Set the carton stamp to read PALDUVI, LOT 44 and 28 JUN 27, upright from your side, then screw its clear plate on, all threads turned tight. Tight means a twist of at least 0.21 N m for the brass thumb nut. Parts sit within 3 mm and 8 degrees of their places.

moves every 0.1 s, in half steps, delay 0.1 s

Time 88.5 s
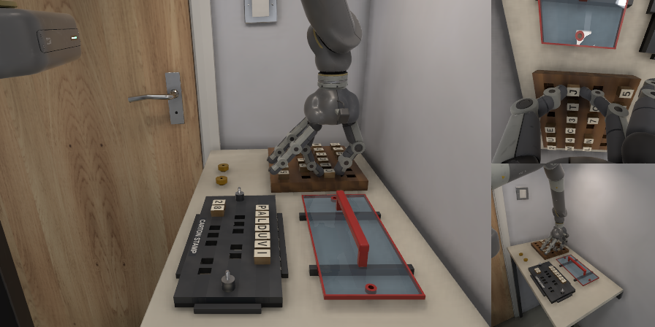C521 R544578441501600500400501502022t500477676i530623659m500522678r470625657e496433401

Rt500514494i500491507m500477490r500493506
Ri500491507m500478491r500492506
Ri500492506r500492506
R500498500i500492505r500492506
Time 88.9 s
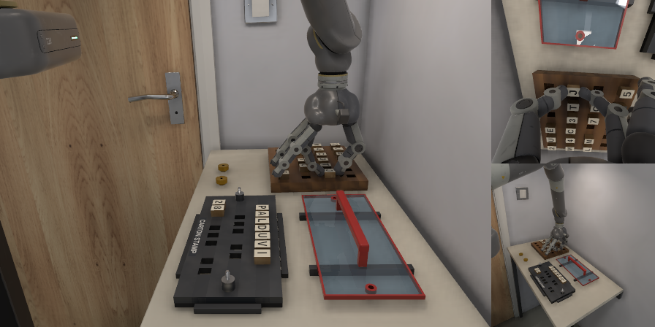C521 R544578441501600500400501502018t500478675i530615665m500520677r470617663e496433401

R500492500i500492505r500492505
R500484500i500492505r500492505
R500474500i500492505r500492505
R498464498i500493504r500492505
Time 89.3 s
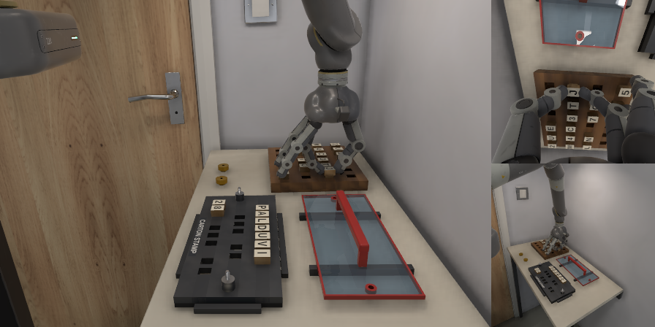C521 R544577442501600500400501502018t500478675i530606671m500520677r470608670e495431401

R487460487i500496502r500492505
R469460475
R444464455i500498501r500497501
R423472438
